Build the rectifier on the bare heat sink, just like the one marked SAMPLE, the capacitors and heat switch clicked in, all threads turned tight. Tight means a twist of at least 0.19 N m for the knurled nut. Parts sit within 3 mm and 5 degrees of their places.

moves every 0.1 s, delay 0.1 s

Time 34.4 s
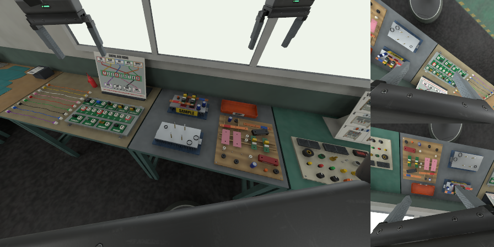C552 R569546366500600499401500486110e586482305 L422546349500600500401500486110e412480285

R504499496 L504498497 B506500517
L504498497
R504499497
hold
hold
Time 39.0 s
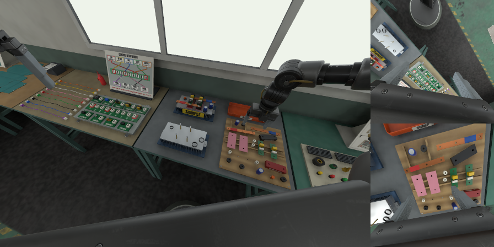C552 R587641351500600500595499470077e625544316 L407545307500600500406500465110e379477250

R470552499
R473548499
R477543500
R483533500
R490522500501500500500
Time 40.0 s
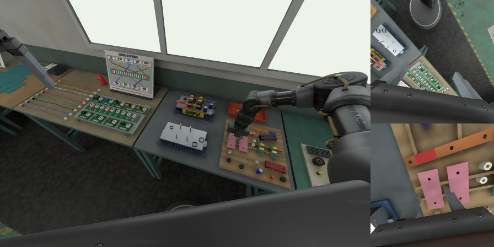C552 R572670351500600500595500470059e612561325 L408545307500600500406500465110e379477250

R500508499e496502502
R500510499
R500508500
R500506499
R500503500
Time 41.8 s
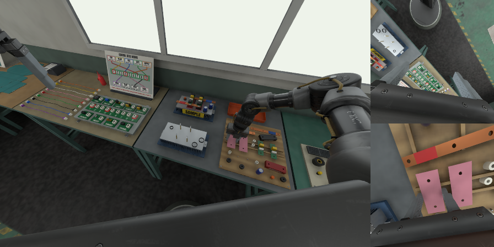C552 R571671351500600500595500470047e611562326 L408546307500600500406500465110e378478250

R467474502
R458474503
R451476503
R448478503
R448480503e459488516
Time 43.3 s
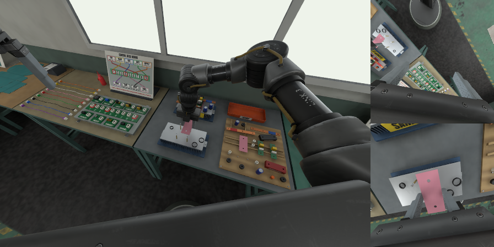C552 R498641356500600500595500470047e551547339 L408546307500600500406500465110e379478250

R470510502
R483516501
R494515501
R499510500
R501505500
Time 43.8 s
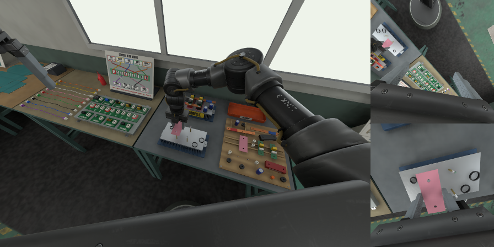C552 R489647356500600500595500470047e542552338 L408546307500600500406500465110e379478250

hold
hold
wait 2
R500500500
R500501500
R499503500
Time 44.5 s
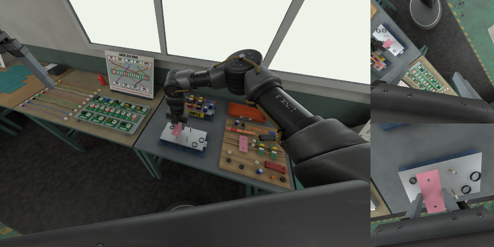C552 R489647356500600500595500470047e542553338 L408546307500600500406500465110e378478250

R500505500
R500506500
R500506500
R500505500
R501505500
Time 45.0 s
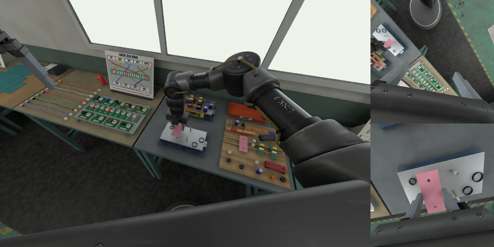C552 R489650356500600500595500470047e541555337 L408546307500600500406500465110e379478250

R501506500
R500506500
R500506500
R500505500
R500506500
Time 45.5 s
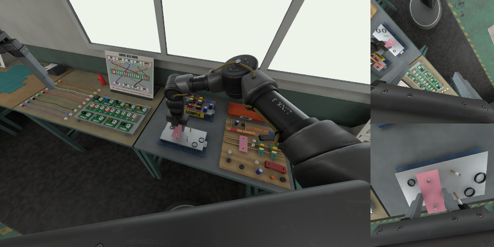C552 R489653356500600500595500470047e541557337 L408546307500600500406500465110e379478250

R500506500
R500506500
R500505500
R500505500
R500505499
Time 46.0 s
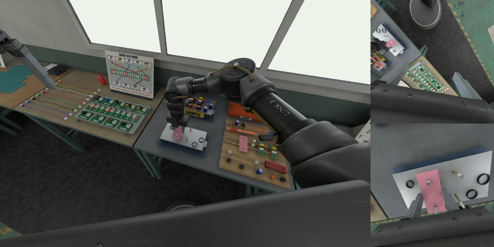C552 R489656356500600500595500470047e540559337 L408546307500600500406500465110e379478250

R500505499
R500506500
R500506500
R500506500
R500506500
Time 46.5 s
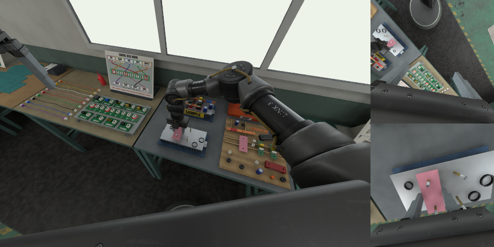C552 R489659356500600500595500470047e539561337 L408546307500600500406500465110e379478250

R500506500
R500505500
R501505500
R501506500
R501506500
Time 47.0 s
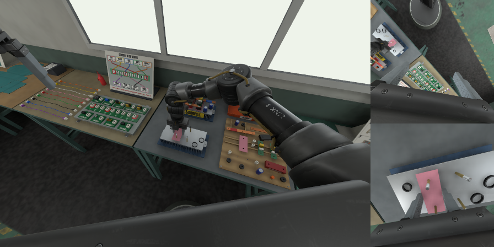C552 R489661356500600500595500470047e539563336 L408546307500600500406500465110e379478250

R500506500
R500505500
hold
R500500500
hold
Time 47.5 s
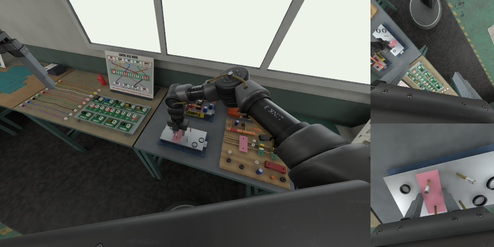C552 R489664356500600500595500470047e538564336 L408546307500600500406500465110e379478250

hold
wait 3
R500500500500500500510
R500500500500500500507
hold
hold
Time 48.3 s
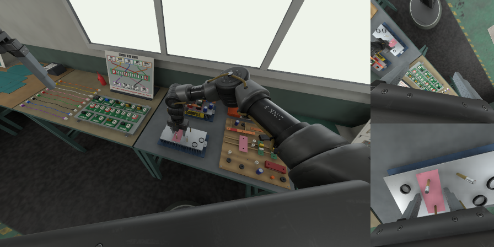C552 R489664356500600500595500470053e538564336 L408546307500600500406500465110e379478250

hold
R500495500
R500489500
R500476500
R501465499
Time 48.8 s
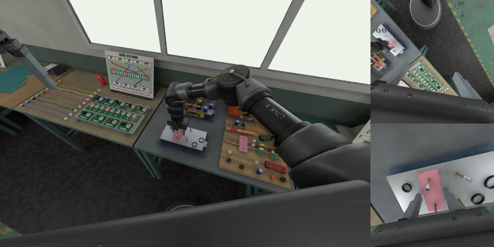C552 R489659356500600500595500470054e540561336 L408546307500600500406500465110e379478250

R504459499
R510463498
R524475497
R540487496
R553499495
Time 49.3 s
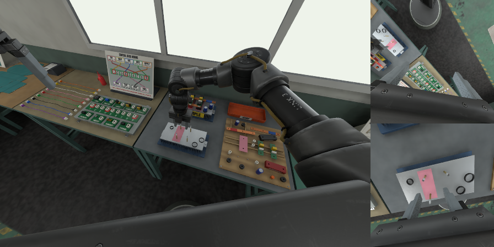C552 R498644355500600501595500470054e552551339 L408546307500600500406500465110e379478250

R557506494499500500505e554499503
R559511493e554501499
R557513493
R557514493
R557513493
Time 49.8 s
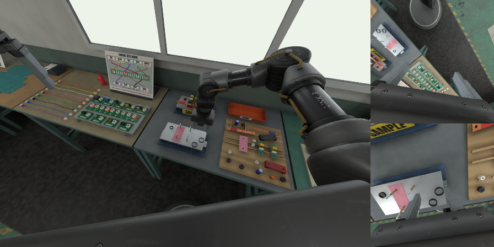C552 R526649352500600500595500470059e579552339 L408546307500600500406500465110e379478250

R558513494
R559514494
R558513494e549504482
R558514493500499500500e548503479
R556513493e544502478
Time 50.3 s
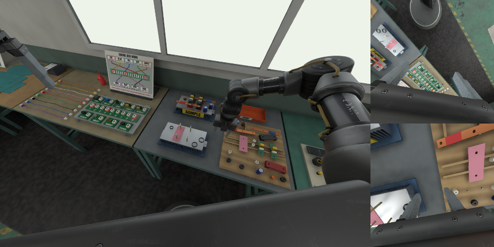C552 R555655349500600500595500470059e604554330 L408545307500600500406500465110e379477250

R557513493
R556516494
R555519494
R548522495
R537524495
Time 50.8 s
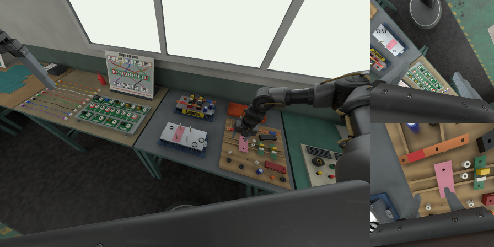C552 R582664346500600500596500471059e623558318 L408546307500600500406500465110e378478250

R522521497
R510516499
R503509500
R500504500
hold
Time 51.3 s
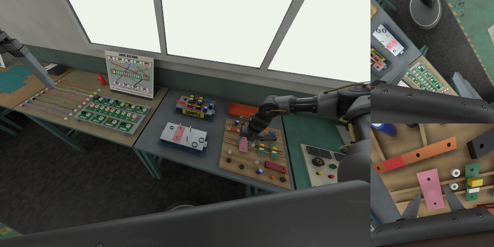C552 R589672345500600500596500471059e625562316 L408546307500600500406500465110e379478250

R500500500
hold
R500501500
R500503500
R499505500
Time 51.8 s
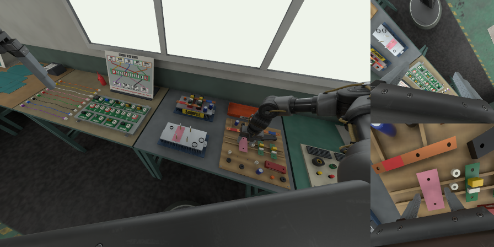C552 R589672345500600500596500471059e625562316 L408546307500600500406500465110e378478250

R500506500
R500506500
hold
hold
R500500500501500500460
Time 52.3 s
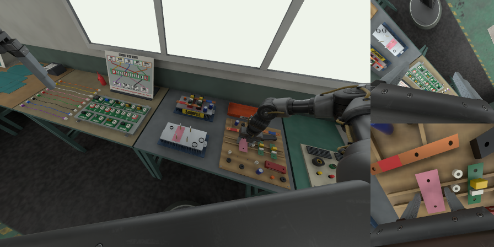C552 R589674345500600500596500471059e624564316 L408546307500600500406500465110e378478250

R500500500501500500460
R500500500500500500460
R500500500500500500490
R499500500500500500490
R497497500500500500490
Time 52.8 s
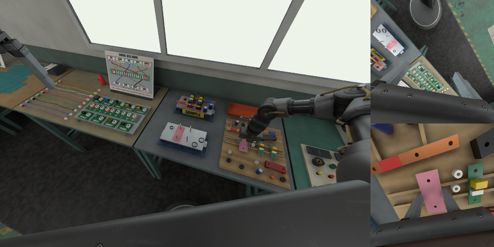C552 R589674345500600500596500471047e624564316 L408546307500600500406500465110e378478250

R493492501e497492504
R482486502
R469482502
R456480503
R449480503
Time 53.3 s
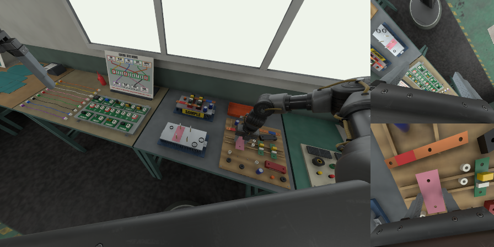C552 R577667346500600500596500471047e619560321 L408546307500600500406500465110e378478250

R445481504
R445481504
R445481504e458491523
R445481503e457488521
R446482503500501500500
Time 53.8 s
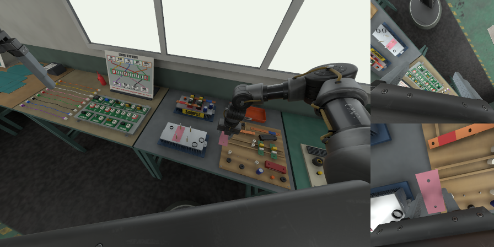C552 R550658348500600500596500471047e599556332 L408546307500600500406500465110e379478250

R445482503
R445482505
R445481504
R446483504
R446484503
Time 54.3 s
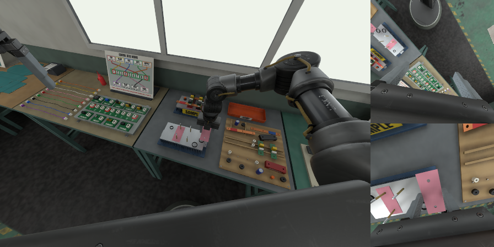C552 R523649350500600500595500470047e576553339 L408546307500600500406500465110e379478250

R451489503e453492505
R458495503e459496501
R471502503
R484507501
R494505500
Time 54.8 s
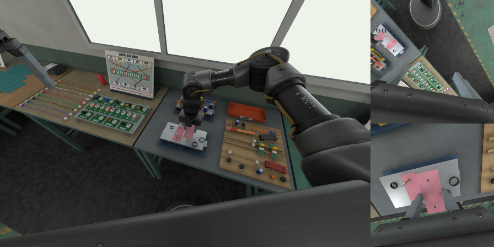C552 R505647351500600500595500470047e559552340 L408545307500600500406500465110e379477250

hold
hold
R500500500
hold
hold
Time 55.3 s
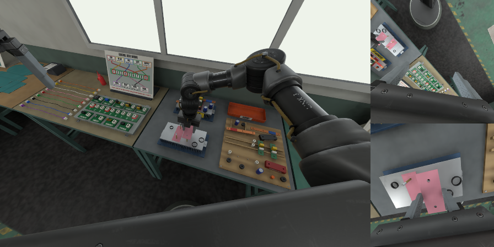C552 R504648351500600500595500470047e558553340 L408545307500600500406500465110e379478250

R501500500500501500500
R501501500
R501503500
R500505500
R500506499
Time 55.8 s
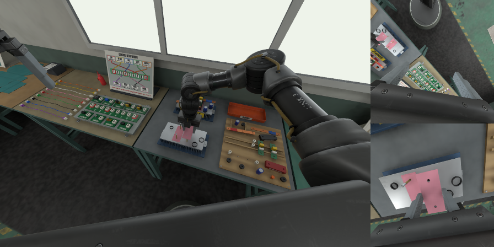C552 R505649351500600500595500469047e558553340 L408545307500600500406500465110e379478250

R500506499
R501506500
R501506500
R500506500
R500505500
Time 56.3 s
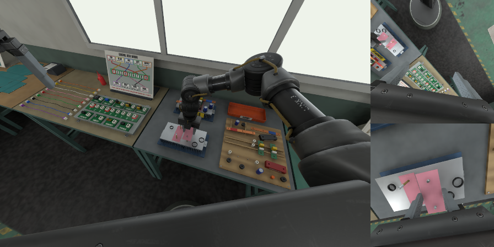C552 R505652351500600500595500469047e558556340 L408545307500600500406500465110e379478250

R500505500
R500506500
R500506500
R500506500
R500505500
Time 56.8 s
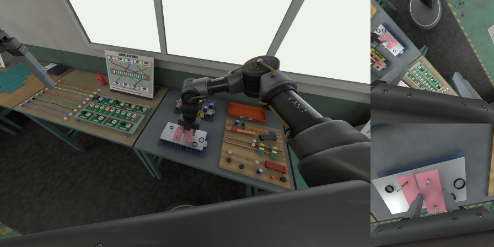C552 R505655351500600500595500469047e557558340 L408545307500600500406500465110e379478250

R500505500
R500505500
R500506500
R500506500
R500506500
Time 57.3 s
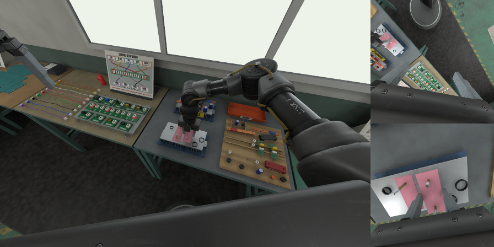C552 R505658351500600500595500469047e557560339 L408545307500600500406500465110e379478250

R500506499
R500506499
R501505500
R501505500
R500505500
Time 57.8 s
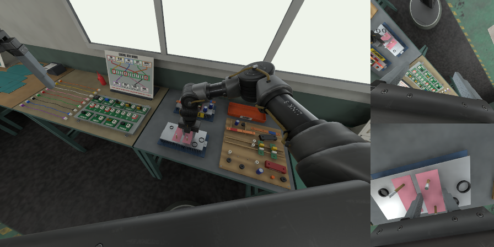C552 R505661351500600500595500469047e556562339 L408545307500600500406500465110e379478250

R500506500
R500506500
R500505500
R500503500
hold
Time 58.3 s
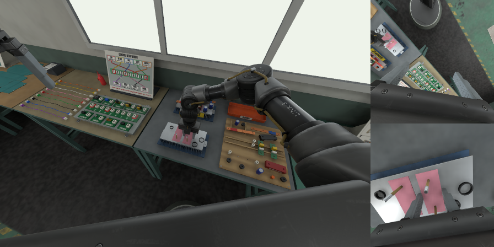C552 R505663351500600500595500469047e556563339 L408545307500600500406500465110e379478250

R500500500
hold
hold
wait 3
R500500500500500500510
R500500500500500500507
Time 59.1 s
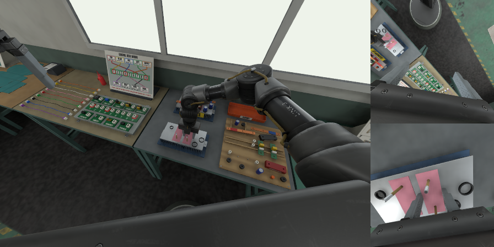C552 R505663351500600500595500469047e556563339 L408545307500600500406500465110e379478250

hold
hold
R501498499
R503493499500499500500
R509488497500497500500
